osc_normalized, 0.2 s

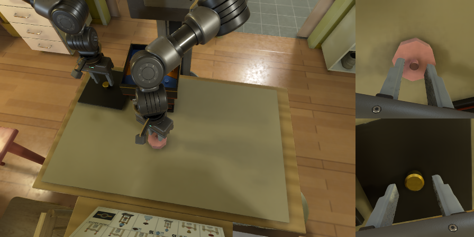R 411 -246 61, 0 0 -100, -11 -99 0, 50. L 627 -5 69, 5 -3 -100, -49 -87 0, 30. Base. Camera 884 85 696, -46 -3 -89, -8 100 1

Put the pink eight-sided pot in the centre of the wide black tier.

[0.000, 0.000, 0.000, 0.000, 0.000, 0.000, 0.09, -0.003, 0.002, -0.050, 0.000, 0.000, 0.000, 0.45, 0.000, 0.000, 0.000]
